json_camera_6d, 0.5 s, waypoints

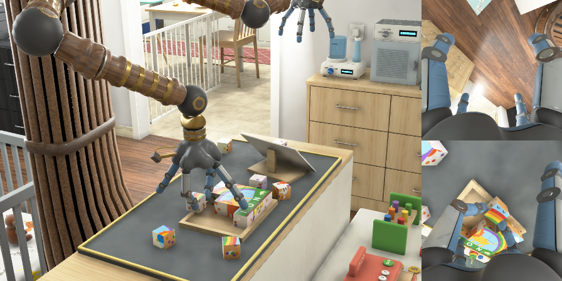R -28 160 1593, 7 93 35, 48 -34 81, 39, tips 0 -29 179, 134 0 168, 0 29 179, -132 0 168. L 403 -453 2464, 4 93 37, -39 36 -85, 195, tips 0 110 179, 110 0 179, 0 -110 179, -110 0 179. Base. Camera 801, -4 -93 -37
{"right": {"position": [-0.028, 0.160, 1.593], "rotation": [-0.872, -0.111, 0.477, 0.484, -0.341, 0.806], "gripper": 0.039, "thumb": [0.000, -0.029, 0.179], "index": [0.134, 0.000, 0.168], "middle": [0.000, 0.029, 0.179], "ring": [-0.132, 0.000, 0.168]}, "left": {"position": [0.403, -0.453, 2.464], "rotation": [0.920, 0.115, -0.375, -0.390, 0.357, -0.848], "gripper": 0.195, "thumb": [0.000, 0.110, 0.179], "index": [0.110, 0.000, 0.179], "middle": [0.000, -0.110, 0.179], "ring": [-0.110, 0.000, 0.179]}, "base": [0.000, 0.000, 0.000]}

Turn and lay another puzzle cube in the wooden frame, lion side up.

{"right": {"position": [-0.028, 0.160, 1.593], "rotation": [-0.872, -0.111, 0.477, 0.484, -0.340, 0.806], "gripper": 0.048, "thumb": [0.000, -0.034, 0.179], "index": [0.138, 0.000, 0.164], "middle": [0.000, 0.034, 0.179], "ring": [-0.142, 0.000, 0.160]}, "left": {"position": [0.403, -0.453, 2.464], "rotation": [0.920, 0.116, -0.375, -0.391, 0.357, -0.849], "gripper": 0.195, "thumb": [0.000, 0.110, 0.179], "index": [0.110, 0.000, 0.179], "middle": [0.000, -0.110, 0.179], "ring": [-0.110, 0.000, 0.179]}, "base": [0.000, 0.000, 0.000]}
